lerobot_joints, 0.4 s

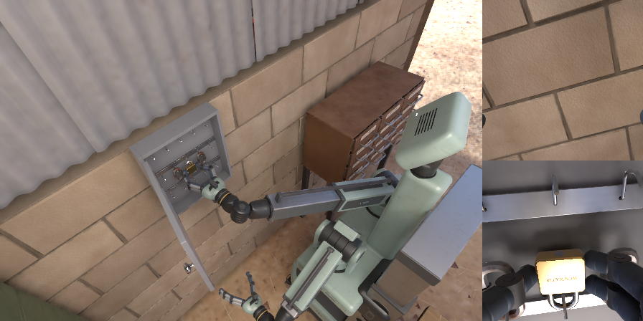R joints -67 108 259 -90 -60 -15, 541 450 1200, 98 10 16, -11 99 1, 37, tips 0 -29 146, 12 25 147, -12 26 146. L joints 93 60 10 85 -91 -50, 276 539 715, 100 -1 -7, -3 -94 -33, 126, tips 0 75 145, 12 -74 147, -12 -74 147. Torso joints 439. Camera -136 674 1992, 55 -36 -75, -65 -75 -11
{"right_j1.pos": -67.0, "right_j2.pos": 108.2, "right_j3.pos": 258.9, "right_j4.pos": -90.2, "right_j5.pos": -59.7, "right_j6.pos": -15.1, "right_grip.pos": 30, "right_thumb_x.pos": 0.0, "right_thumb_y.pos": -29.0, "right_thumb_z.pos": 145.6, "right_index_x.pos": 11.5, "right_index_y.pos": 25.4, "right_index_z.pos": 146.8, "right_middle_x.pos": -11.5, "right_middle_y.pos": 25.8, "right_middle_z.pos": 146.4, "left_j1.pos": 92.6, "left_j2.pos": 59.7, "left_j3.pos": 9.6, "left_j4.pos": 84.9, "left_j5.pos": -90.8, "left_j6.pos": -49.7, "left_grip.pos": 100, "left_thumb_x.pos": 0.0, "left_thumb_y.pos": 75.2, "left_thumb_z.pos": 145.4, "left_index_x.pos": 11.5, "left_index_y.pos": -74.1, "left_index_z.pos": 146.5, "left_middle_x.pos": -11.5, "left_middle_y.pos": -74.1, "left_middle_z.pos": 146.5, "t1.pos": 439.1}

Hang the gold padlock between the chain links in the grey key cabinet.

{"right_j1.pos": -67.0, "right_j2.pos": 108.1, "right_j3.pos": 258.7, "right_j4.pos": -90.1, "right_j5.pos": -59.7, "right_j6.pos": -15.1, "right_grip.pos": 35, "right_thumb_x.pos": 0.0, "right_thumb_y.pos": -32.0, "right_thumb_z.pos": 145.5, "right_index_x.pos": 11.5, "right_index_y.pos": 30.5, "right_index_z.pos": 146.7, "right_middle_x.pos": -11.5, "right_middle_y.pos": 29.9, "right_middle_z.pos": 146.3, "left_j1.pos": 92.6, "left_j2.pos": 59.7, "left_j3.pos": 9.7, "left_j4.pos": 84.9, "left_j5.pos": -90.7, "left_j6.pos": -49.7, "left_grip.pos": 100, "left_thumb_x.pos": 0.0, "left_thumb_y.pos": 75.2, "left_thumb_z.pos": 145.4, "left_index_x.pos": 11.5, "left_index_y.pos": -74.1, "left_index_z.pos": 146.5, "left_middle_x.pos": -11.5, "left_middle_y.pos": -74.1, "left_middle_z.pos": 146.5, "t1.pos": 439.1}
